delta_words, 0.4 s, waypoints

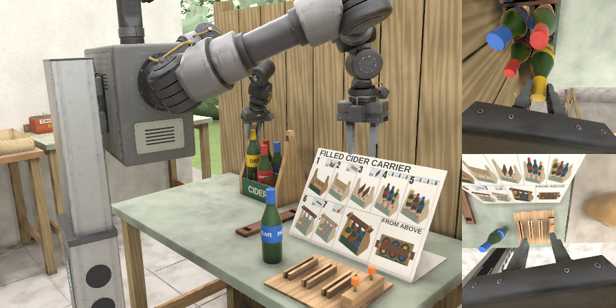R 311 252 1025, 1 100 -1, 79 -1 -62, 42. L 73 335 1712, -15 91 39, -93 0 -36, 28. Camera 592, -1 23 97, 100 5 0

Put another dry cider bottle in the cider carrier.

R left 1 near 1 tipaway 0 L down 45 near 1 tipaway 0 close 28
